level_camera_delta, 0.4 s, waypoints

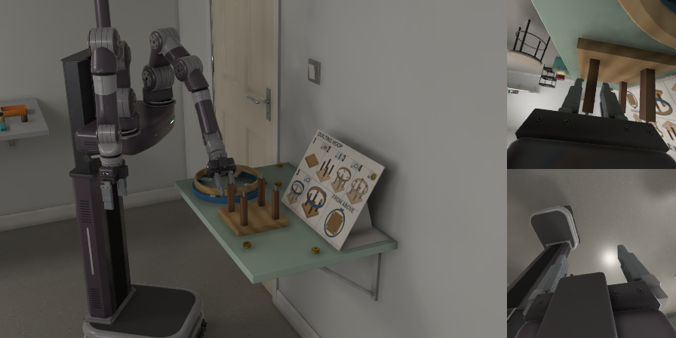R -449 821 1811, 1 100 0, -21 0 -98, 94. L -96 884 2004, 28 64 -71, 93 0 37, 35. Base. Camera 972, 0 37 93, 100 1 0

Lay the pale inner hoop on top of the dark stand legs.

R500500500500500500500 L462467546532513534500 B500500500
